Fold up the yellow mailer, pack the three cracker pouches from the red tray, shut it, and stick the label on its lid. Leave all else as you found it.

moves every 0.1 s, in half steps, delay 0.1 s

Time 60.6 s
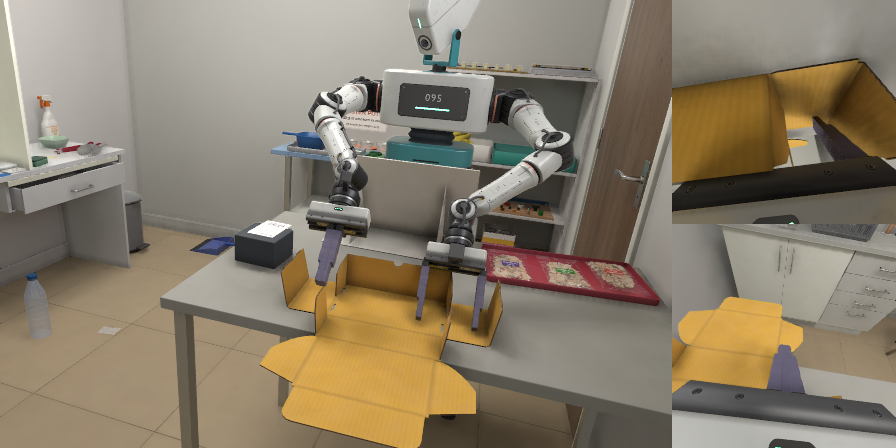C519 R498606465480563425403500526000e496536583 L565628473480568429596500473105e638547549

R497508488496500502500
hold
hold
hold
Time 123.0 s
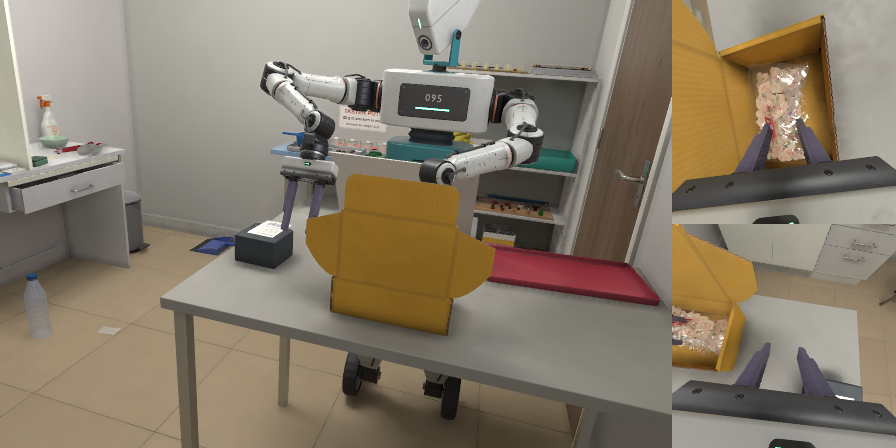C519 R481599518486587453404500530050e457518613 L543619493478595478528528592046e619543550

L506436502
R503500500501500498494 L508418503501500498494
R519500502503498490500 L510408503e519448492
R538500504504496478481 L512404501500500500485
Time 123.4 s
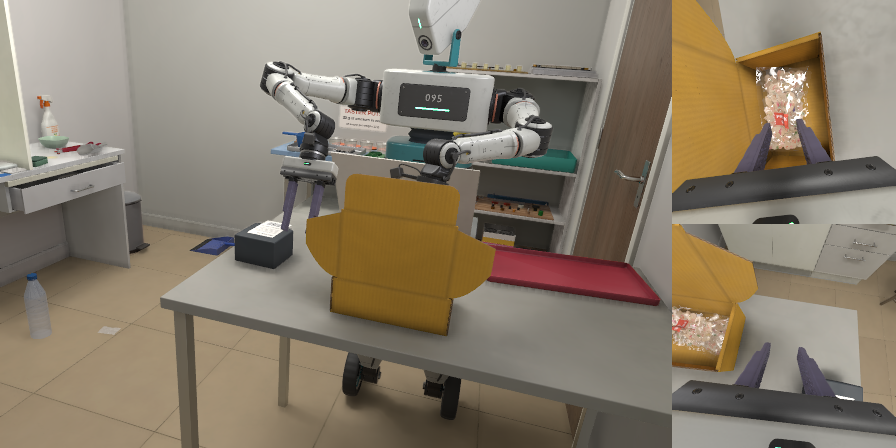C519 R482599518486587453405501530050e457518613 L544607493478595478528528592046e622538548

R559498505509494466500 L515398497
R578498504511492456469 L516396495500500500491
R585496505512490451500 L519396492
R586494506512490451490e502526494 L519394492501500498490
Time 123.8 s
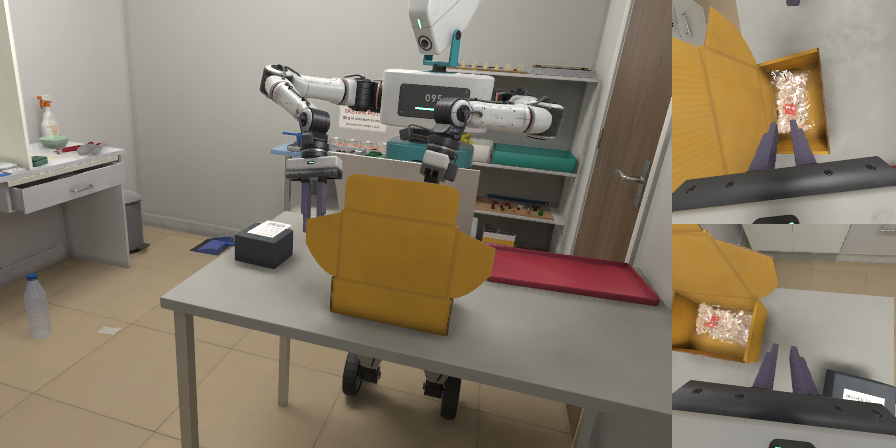C519 R494598519509590458406522526019e457521613 L547585492478595477528528592022e626526547

R589492506512490451500e507532488 L519394492
R593494504512490451492e511538483 L516396492500500500495
R588506500511492460500 L514398485499500502500
R579514493505496474500 L511404473494500501495
